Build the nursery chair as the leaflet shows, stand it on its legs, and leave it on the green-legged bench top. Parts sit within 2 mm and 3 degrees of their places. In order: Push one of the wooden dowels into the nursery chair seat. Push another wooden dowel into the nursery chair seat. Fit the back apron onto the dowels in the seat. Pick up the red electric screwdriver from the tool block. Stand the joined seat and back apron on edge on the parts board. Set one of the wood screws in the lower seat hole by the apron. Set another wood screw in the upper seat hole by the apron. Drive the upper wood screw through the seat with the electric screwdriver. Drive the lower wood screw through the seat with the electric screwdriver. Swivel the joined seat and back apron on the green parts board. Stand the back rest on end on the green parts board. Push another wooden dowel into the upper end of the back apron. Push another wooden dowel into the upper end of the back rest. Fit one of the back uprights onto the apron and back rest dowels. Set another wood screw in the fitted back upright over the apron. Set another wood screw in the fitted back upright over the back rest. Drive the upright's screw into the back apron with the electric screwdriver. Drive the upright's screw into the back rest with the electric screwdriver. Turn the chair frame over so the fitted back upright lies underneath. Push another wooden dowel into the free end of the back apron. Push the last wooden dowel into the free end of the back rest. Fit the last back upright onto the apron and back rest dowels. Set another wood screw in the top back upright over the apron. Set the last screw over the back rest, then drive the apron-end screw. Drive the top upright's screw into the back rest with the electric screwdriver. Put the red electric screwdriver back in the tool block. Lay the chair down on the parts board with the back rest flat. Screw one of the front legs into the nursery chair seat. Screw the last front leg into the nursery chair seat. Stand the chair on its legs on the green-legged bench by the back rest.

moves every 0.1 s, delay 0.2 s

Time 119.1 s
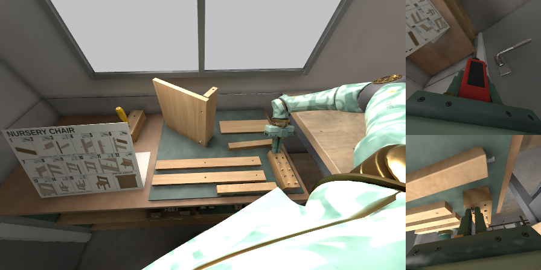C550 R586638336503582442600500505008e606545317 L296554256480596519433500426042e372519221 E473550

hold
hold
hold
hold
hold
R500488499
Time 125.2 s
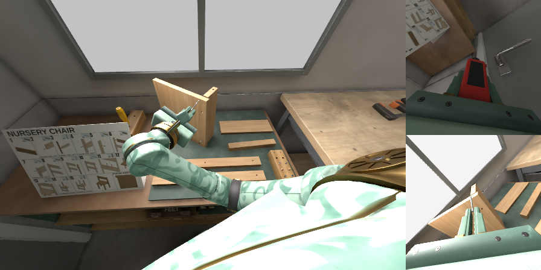C550 R490575337536525590580541456006e525607280 L296555256480596519433501426042e372519221 E473550

R500529508487496509500e509503501
R510513518494498505500e510502504
R511504516e506502503
R506501508499500501500e502501500
Re500500499
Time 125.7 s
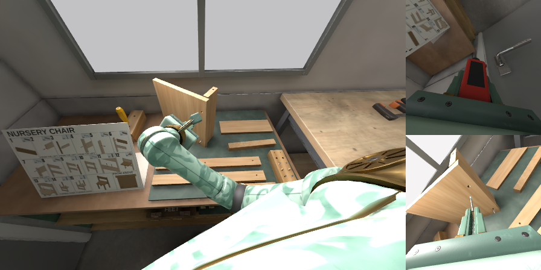C550 R489592340524552582576542451006e529609278 L296555256480596519433501426042e372519220 E473550

R501499500
hold
hold
R504497505500501500500
R507495509500503500500
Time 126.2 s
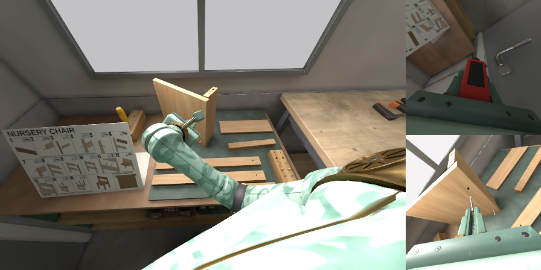C550 R490592341523552582576542451006e529609278 L296555256480596519433501426042e372519220 E473550

R507495509
R505497506
R504498504
R504499503
R504499504
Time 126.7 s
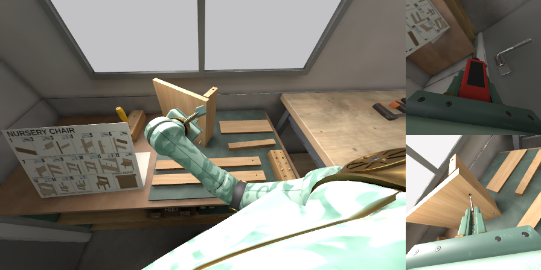C550 R492590345526553581575542449006e529608280 L296555256480596519433501426042e372519220 E473550

R504500504
hold
hold
R501499500
hold
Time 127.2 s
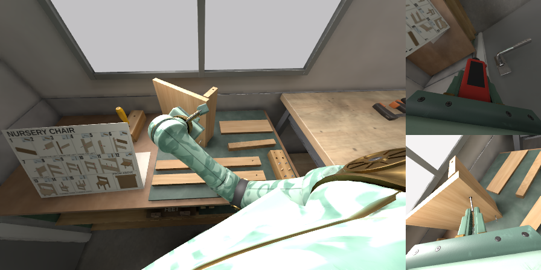C550 R493590347526552581575542449006e530608281 L296555256480596519433501426042e372519220 E473550

hold
hold
R502499503
R505499506e500500499
R506500507e499501498
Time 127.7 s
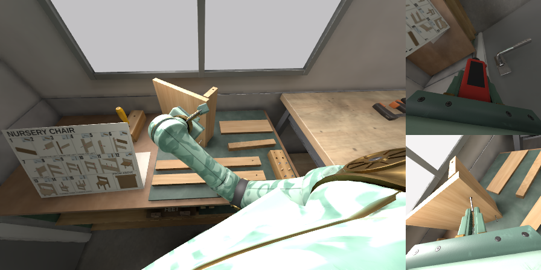C550 R493590347526552581575542449006e530608281 L296555256480596519433501426042e372519220 E473550

R506500506500501500512e500501498
R504499504
hold
hold
hold
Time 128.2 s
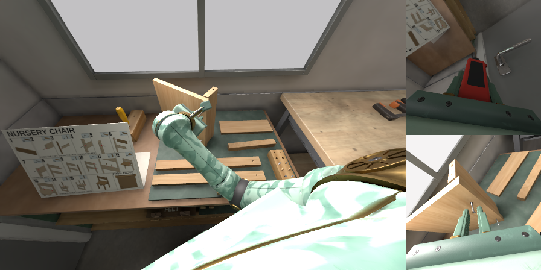C550 R495590350526553581575542448018e530608281 L296555256480596519433500426042e372519220 E473550

hold
R500500498
R497498492
R493497486
R490496482e491500488
R490496482e493500493
R495497489
hold
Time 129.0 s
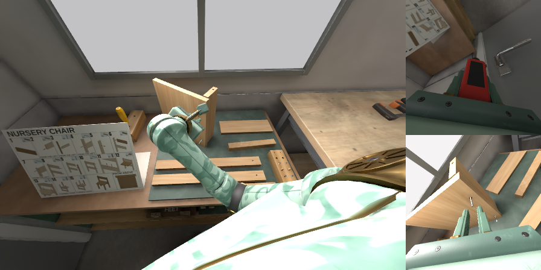C550 R493589345526553581575542448018e527608278 L296555256480596519433500426042e372519221 E473550

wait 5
R501500500
hold
hold
R501500499
hold
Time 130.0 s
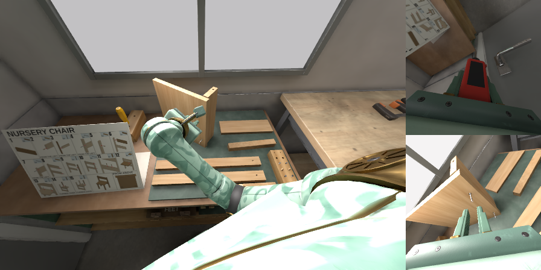C550 R491589342527553581574542448018e526608277 L296555256480596519433501426042e372519221 E473550

R501497499 L501496499
R501492500e502493501 L501491499e502492503
R501489500e504488502 L501487499e505487511
R501491499e504489502 L502489500e506489515
Re502497500 Le503496508
R500500501
hold
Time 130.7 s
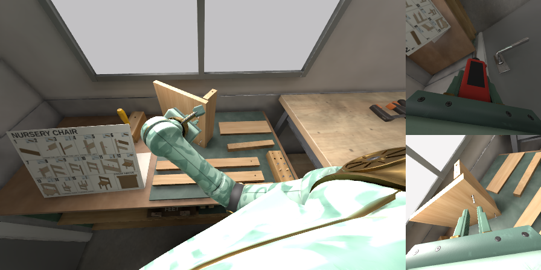C550 R491589343526552581574542448018e526608278 L295554257480596519433501426042e373519226 E473550

hold
hold
hold
Re505500508
Re508499515
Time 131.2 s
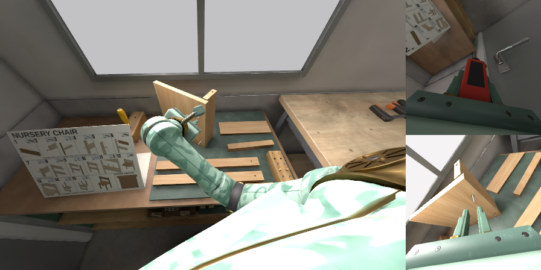C550 R491589344527553581574542448018e526608278 L295555257480596519433500426042e374519226 E473550

hold
hold
hold
B500500499
B500500490
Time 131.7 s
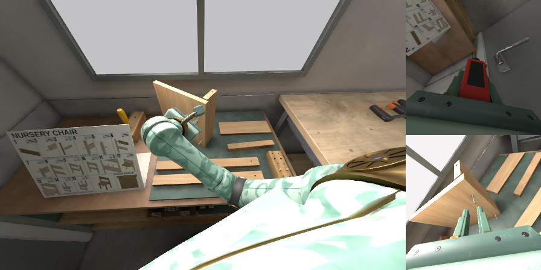C550 R491589343526552581575542448018e528608282 L295555257480596519433500426042e374519226 E473550

B499500474
B498501456
B498501445
B498501444
B498500454
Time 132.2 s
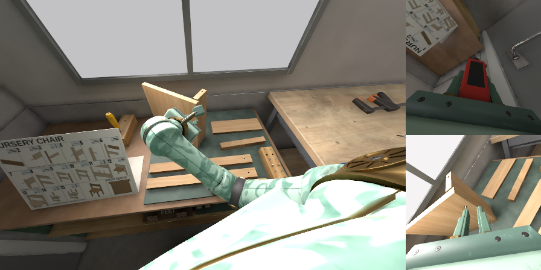C550 R491589344527552581575542448018e527608283 L295555257480596519433501426042e374519223 E473550

B499500471
hold
hold
hold
hold
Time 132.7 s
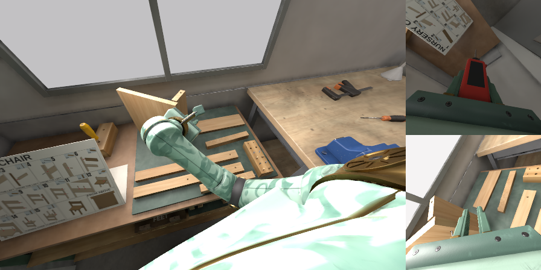C550 R491589343526553581575542448018e528608282 L295555257480596518433500426042e374519226 E473550

hold
hold
hold
R504496500501502497500 L504499500501503501500
R509493500502503495500e493501490 L511501500502506502500
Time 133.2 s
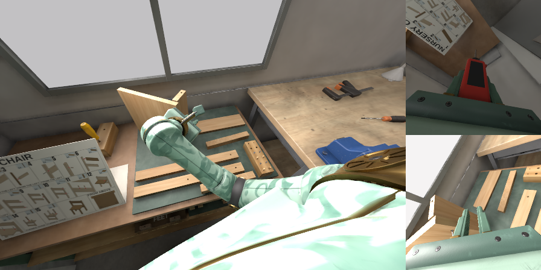C550 R491589343526553581575542448018e528608282 L295555257480596519433500426042e374519226 E473550

R510491499503504494500 L516502498502508502500
R513488499504505492500 L521503500503511502500
R521482502506508487500e497499497 L531505503505517503500
R528476502508511482500e499499501 L541507504506522505500
R532471500510513479500e501499502 L548508502507526506500
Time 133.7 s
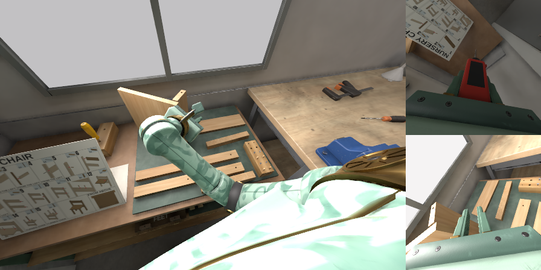C550 R496585344538545581575536445018e525608279 L302556258479595525423500436042e370522205 E473550

R533469500511514478500e503501502 L551509503508528506500
R532468500511515477500e505501504 L552509504508528506500
R531468498510515477500 L552510504508529506500
R528469495509516477500 L551509504508529506500
R524470492508517477500 L552509503508529506500
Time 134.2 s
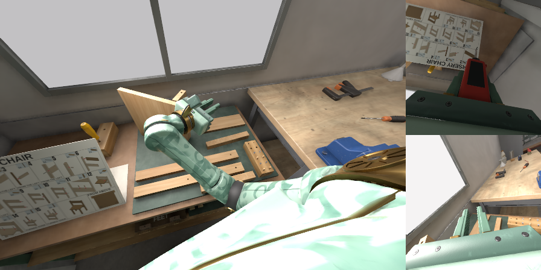C550 R512569344568510573571519432018e526608280 L326561260484588545403494477042e372533180 E473550

R519470489507517477500 L552509503508529506500
R515471486506517477500 L552510503508529506500
R512472484505518478500 L552509503508528507500e511511482
R511472483505519479500 L553509502508528507500e510512486
R509472483505519479500 L553509501508529507500e508509489
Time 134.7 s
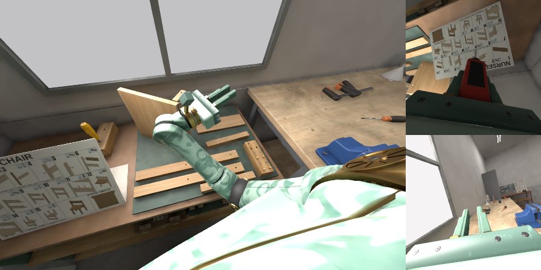C550 R522554339582470548551502414018e529608282 L352567263501579561405482525042e378539166 E473550

R508472482505519478500 L553509501508529507500e507507491
R507473482505519478500 L553510501509528507500e507507490
R505477484504518481500 L548508501509525507500
R503486490503511489500 L529504500506515504500e503497495
R501495496501504496500e504500502 L510501500e501489497
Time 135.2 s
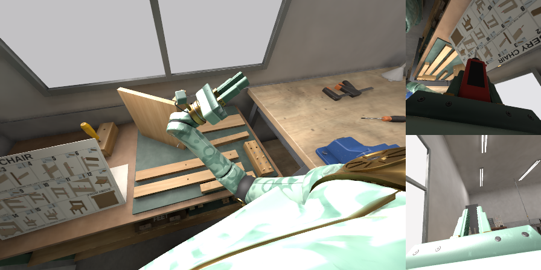C550 R526540330575436516518497402018e536609285 L379572264522572566431464563042e382544159 E473550

Re504500502 L501500500501502500500e500486499
Re502500502 Le500486499
Le501486499
Le501485499
Le501485499
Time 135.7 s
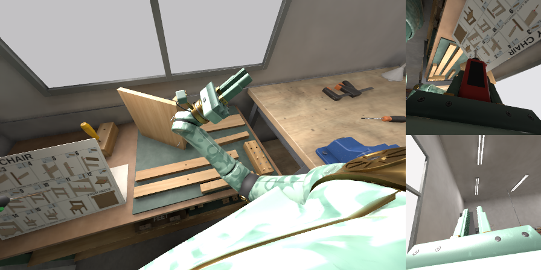C550 R526538328572431510512497401018e539609286 L384573265527570566439460568042e383540158 E473550

Le501486499
Le501486500
L501499499e501485501
L501499499500499499500e502484500
Le502482501
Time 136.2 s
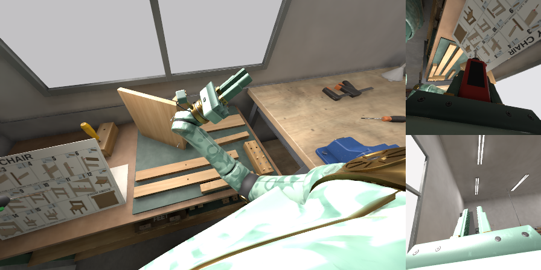C550 R526538328572431510512497401018e539609287 L384573265527570566439459568042e383532158 E473550

L500499499e502482502
Le502481502
Le503480502
R501500500500500500540 Le503479504
R498497496501505495540 L513502502505505503500
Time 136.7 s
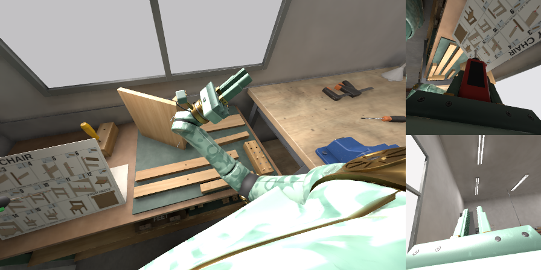C550 R526538328572431510512497401018e539609286 L384573265527570566438460567042e384523159 E473550

R494492489503514489540 L531505506512513508500
R490490484504521484540 L542508512517517513500
R488490482505523483540 L543510519519516515500
R487491484505523483513 L541511523520514515500
R487492485505522484500 L539511523519513515500
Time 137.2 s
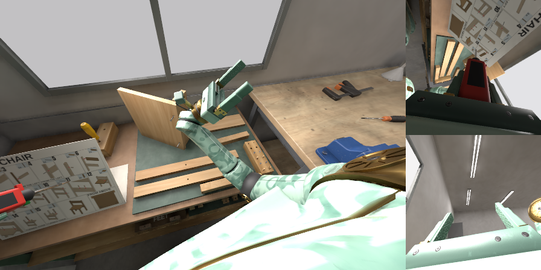C550 R523535323560420493490501400107e541609287 L396576269530562573457441568042e384520160 E473550

R488493486504520485500 L536509520518512514500
R489495488504517488500 L532506517516511512500
R491497491504514490500 L527505515514509510500
R491498492503513490500 L525505515513508510500
R490499493503514490500 L525505515512508510500
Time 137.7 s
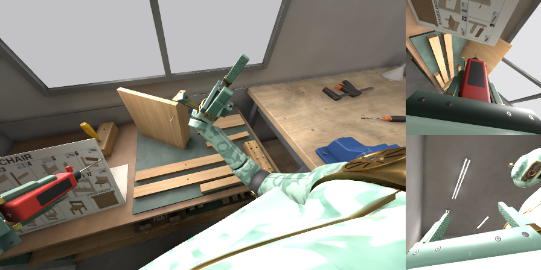C550 R516531316531410470458516411110e548609289 L414581279534545582489415551042e377529169 E473550

R491501494504514491500 L525505515512508510500
R491502495505514492500 L525505514512509509500
R488505495506516490500 L529506516515510511500
R484509496507520488500 L535508519518512514500
R482513498509523487500 L540510521520513515500
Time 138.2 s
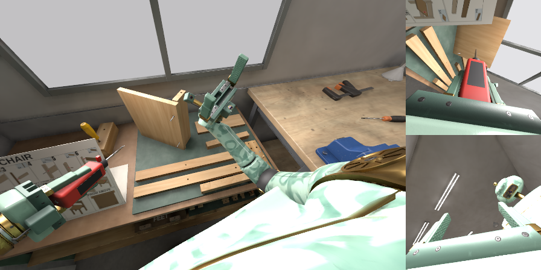C550 R511532313507409458441530425110e555609291 L428585287541534585511406532042e373546178 E473550

R481514499510524487500 L542510523521514516500
R481515499510524488500 L541510522520513516500
R480516499510524488500 L538510519519513515500
R482517501511524487500 L530507520514509511500e512525531
R483519504512524487500 L521503523507505506500e511520529
